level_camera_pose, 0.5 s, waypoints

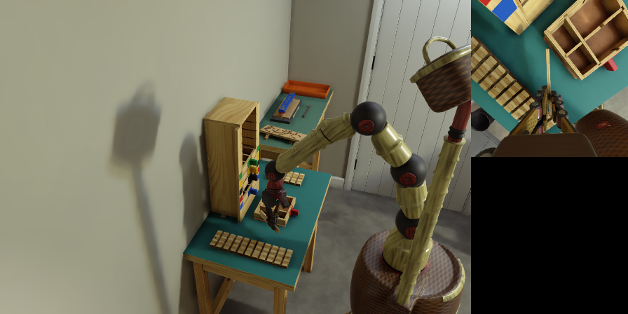R 127 1187 1228, 0 100 -1, 87 1 50, 5. Base. Camera 1268, -2 56 82, 100 3 0
R532797557500600499587501550005 B500500500

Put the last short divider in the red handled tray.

R544798592500600499551501586000
